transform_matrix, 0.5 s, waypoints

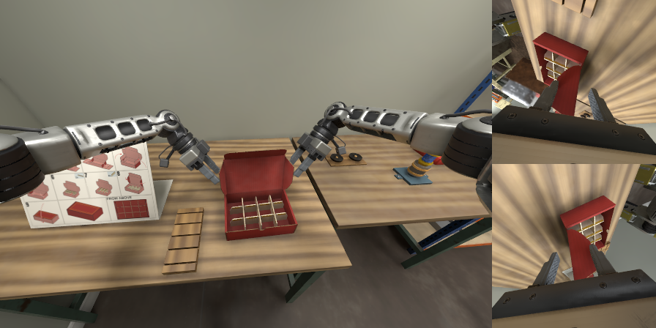R 510 -218 150, -21 57 -79, -96 1 26, 58. L 510 47 150, -22 -57 -79, 96 0 -27, 58. Base. Head -6 42. Camera 123 -9 536, 74 -8 -67, -11 -99 0
right matrix: -0.156 -0.965 -0.211 0.510 -0.819 0.007 0.574 -0.218 -0.553 0.263 -0.791 0.150; gripper: 0.058
left matrix: -0.148 0.964 -0.223 0.510 0.823 -0.005 -0.568 0.047 -0.548 -0.268 -0.793 0.150; gripper: 0.058
base: 0.000 0.000 0.000
head: -0.113 0.732

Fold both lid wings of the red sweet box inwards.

right matrix: -0.157 -0.965 -0.211 0.511 -0.817 0.008 0.576 -0.186 -0.554 0.263 -0.790 0.150; gripper: 0.046
left matrix: -0.149 0.963 -0.223 0.509 0.823 -0.005 -0.568 0.014 -0.549 -0.268 -0.792 0.150; gripper: 0.046
head: -0.112 0.731
